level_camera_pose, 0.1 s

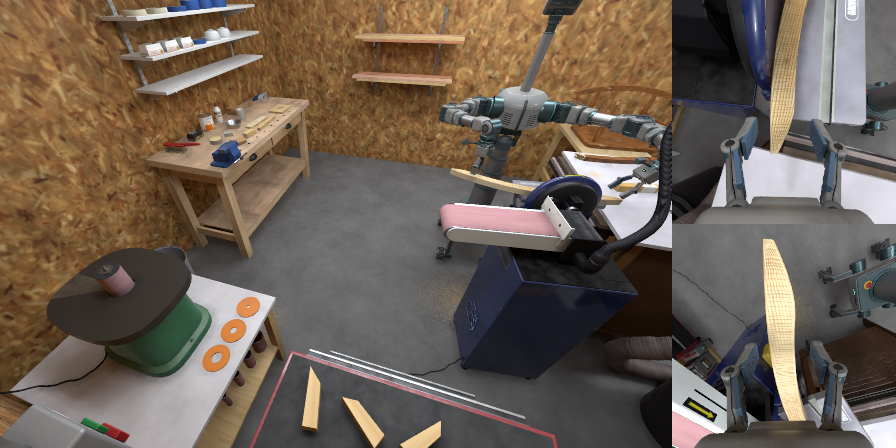R 702 718 1233, 0 100 0, 64 0 77, 66. L 1247 714 1021, -57 82 5, 10 1 99, 66. Base. Camera 1764, -1 66 75, 100 2 0
R675679558500600500564500577066 L812679505443582505510501599066 B500500500

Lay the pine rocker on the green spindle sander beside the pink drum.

R674685558500600500564500577066 L809684505443582505509501600066
